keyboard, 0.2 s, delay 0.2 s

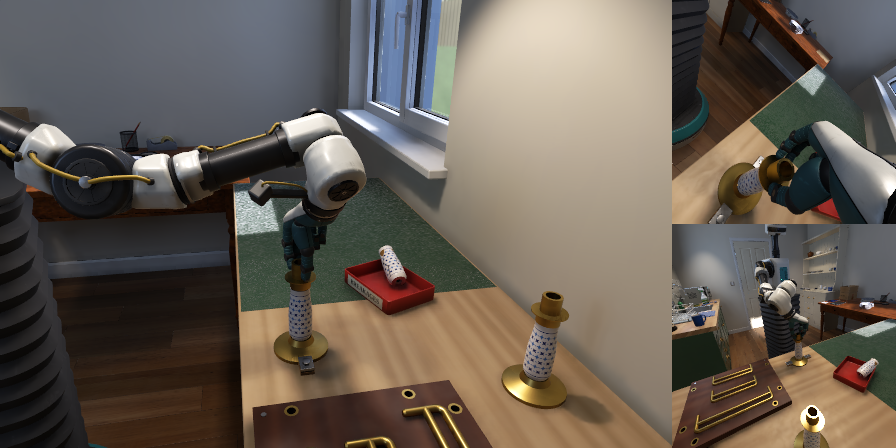R -53 361 707, 0 100 0, -40 0 92, 32, tips 14 24 124, 23 70 126, 7 71 125, -10 40 66, -22 39 60. Base. Camera 526, 1 37 93, 100 -2 0

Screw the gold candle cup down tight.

> d1 r1 x9 thumb 1 5 0 index 0 -6 0 middle 0 -5 0
